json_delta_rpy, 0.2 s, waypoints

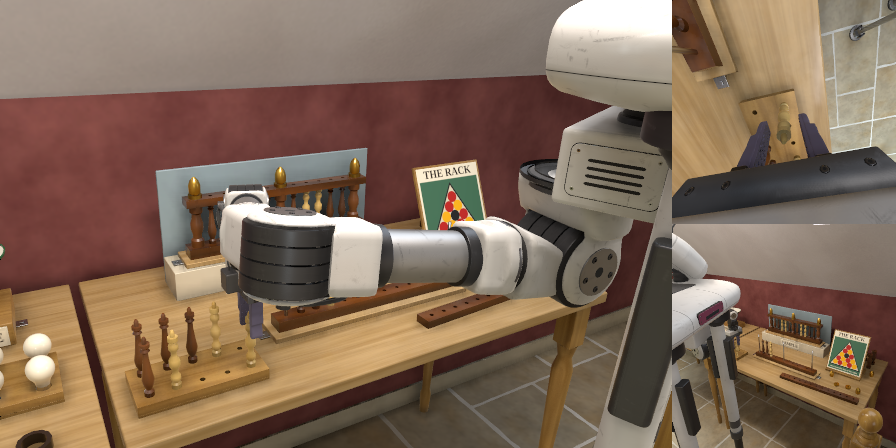R 710 91 108, 0 -1 -100, -92 39 0, 40. Base. Camera 81 684 635, 56 -74 -36, -79 -61 3

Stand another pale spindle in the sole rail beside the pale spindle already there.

{"arm": {"position": {"x": 0.1, "y": 0.0, "z": 0.1}, "grip": 0.00}}
